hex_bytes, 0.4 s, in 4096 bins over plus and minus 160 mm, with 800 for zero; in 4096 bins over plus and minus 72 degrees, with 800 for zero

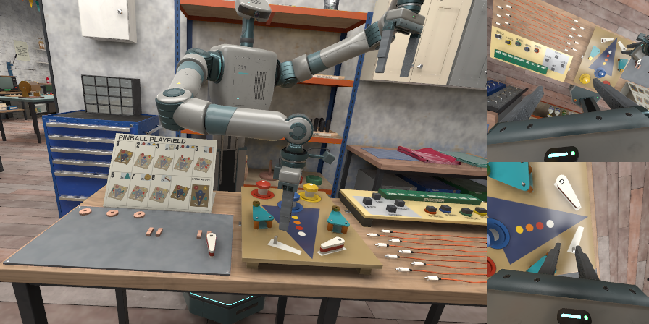R 141 349 588, 0 100 -1, -31 0 -95, 38. L 482 -81 839, 0 100 0, -87 0 -49, 128. Base. Camera 452, 2 30 95, 100 -7 0

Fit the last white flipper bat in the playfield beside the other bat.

5548D47F87FF7F89B9B357FF8047FF800800800000800800800
